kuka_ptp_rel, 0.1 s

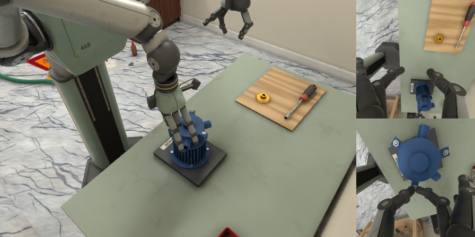R joints 135 10 -131 108 -47 33 -159, 492 -48 188, 1 0 -100, 96 -27 1, 0, tips 0 -10 144, 23 91 138, 0 7 145, -23 90 138. L joints 157 53 -138 118 -83 35 -39, 433 343 291, 0 0 -100, 100 0 0, 47, tips 0 33 145, 23 -103 129, 0 -32 146, -23 -103 129. Torso joints 702. Base. Camera 869 -401 761, -48 49 -73, 75 66 -5

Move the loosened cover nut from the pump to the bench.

R: PTP_REL {A1 -0.31, A2 0.00, A3 -0.07, A4 0.19, A5 0.11, A6 -0.44, A7 0.13}
R: GRIP(13.9)
R: SET_index({index_x 0.0, index_y 2.5, index_z -2.2})
R: SET_ring({ring_x 0.0, ring_y 1.9, ring_z -2.0})
L: GRIP(48.1)
